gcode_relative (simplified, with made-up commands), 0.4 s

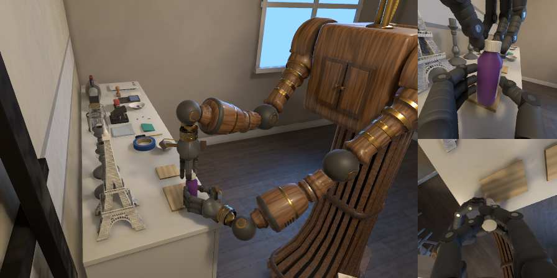R 657 -128 149, 0 1 -100, -42 -91 0, 16, tips 0 -14 143, 23 -6 141, 0 19 147, -23 16 147. L 646 -118 81, 30 -95 0, -95 -30 0, 35, tips 0 28 145, 23 -24 146, 0 -25 146, -23 -25 146. Camera 970 587 707, -42 -78 -47, -89 46 3

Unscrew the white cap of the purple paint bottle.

T1 G91 G1 X-0.1 Y2.9 Z0.1 A-0.3 B0.0 C15.5 S1.4
T2 G91 G1 X0.0 Y0.0 Z0.0 A0.0 B0.0 C0.0 S20.1
